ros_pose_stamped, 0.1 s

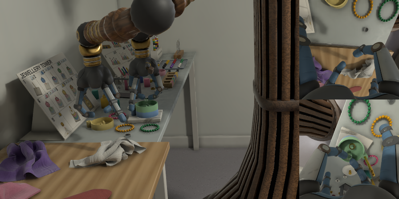R 432 17 80, 0 1 -100, 93 -36 0, 15, tips 0 -19 162, 121 0 175, 0 15 162, -121 0 175. L 557 300 117, 0 0 -100, -69 -72 0, 38, tips 0 29 163, 146 0 157, 0 -29 163, -145 0 159. Base. Camera 174 1620 566, 14 -95 -29, -99 -12 -9
right_pose: {position: {x: 0.4318, y: 0.0167, z: 0.0798}, orientation: {x: -0.824, y: -0.567, z: 0.000, w: 0.003}}
right_gripper: {position: 0.0151}
right_thumb: {thumb_x: 0.0000, thumb_y: -0.0193, thumb_z: 0.1621}
right_index: {index_x: 0.1210, index_y: -0.0001, index_z: 0.1745}
right_middle: {middle_x: 0.0001, middle_y: 0.0154, middle_z: 0.1622}
right_ring: {ring_x: -0.1215, ring_y: -0.0001, ring_z: 0.1746}
left_pose: {position: {x: 0.5566, y: 0.3004, z: 0.1175}, orientation: {x: -0.928, y: 0.373, z: 0.000, w: 0.001}}
left_gripper: {position: 0.0381}
left_thumb: {thumb_x: 0.0000, thumb_y: 0.0290, thumb_z: 0.1626}
left_index: {index_x: 0.1463, index_y: -0.0002, index_z: 0.1573}
left_middle: {middle_x: 0.0001, middle_y: -0.0287, middle_z: 0.1626}
left_ring: {ring_x: -0.1446, ring_y: -0.0003, ring_z: 0.1589}
base: {forward: 0.0000, left: 0.0000, turn_left: 0.000}

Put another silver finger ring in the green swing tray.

right_pose: {position: {x: 0.4335, y: 0.0154, z: 0.0704}, orientation: {x: -0.824, y: -0.567, z: 0.000, w: 0.003}}
right_gripper: {position: 0.0002}
right_thumb: {thumb_x: 0.0000, thumb_y: -0.0174, thumb_z: 0.1609}
right_index: {index_x: 0.1207, index_y: -0.0001, index_z: 0.1747}
right_middle: {middle_x: 0.0002, middle_y: 0.0114, middle_z: 0.1592}
right_ring: {ring_x: -0.1211, ring_y: -0.0001, ring_z: 0.1748}
left_pose: {position: {x: 0.5567, y: 0.3005, z: 0.1174}, orientation: {x: -0.928, y: 0.373, z: 0.000, w: 0.001}}
left_gripper: {position: 0.0379}
left_thumb: {thumb_x: 0.0000, thumb_y: 0.0294, thumb_z: 0.1625}
left_index: {index_x: 0.1461, index_y: -0.0002, index_z: 0.1574}
left_middle: {middle_x: 0.0001, middle_y: -0.0285, middle_z: 0.1627}
left_ring: {ring_x: -0.1457, ring_y: -0.0003, ring_z: 0.1579}
base: {forward: 0.0001, left: 0.0000, turn_left: 0.000}
